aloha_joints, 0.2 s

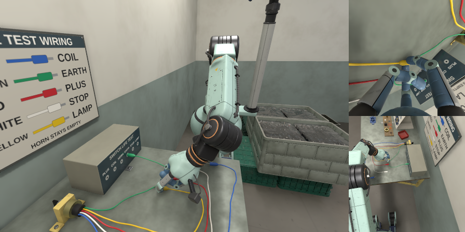R joints -2 43 74 -45 61 117, 588 -136 812, 2 -62 -79, 1 -79 62, 16, tips 0 28 101, 9 1 144, -10 2 145. Torso joints 156. Base. Camera 959 5 1204, -89 -24 -38, -26 97 -2
[-0.031, 0.746, 1.288, -0.788, 1.069, 2.035, 0.11, 0.000, 0.028, 0.101, 0.009, 0.001, 0.144, -0.010, 0.002, 0.145, 0.156, 0.000, 0.000, 0.000]

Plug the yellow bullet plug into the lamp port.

[-0.044, 0.748, 1.286, -0.783, 1.078, 2.041, 0.01, 0.000, 0.028, 0.101, -0.006, -0.003, 0.135, 0.006, -0.002, 0.136, 0.156, 0.000, 0.000, 0.000]
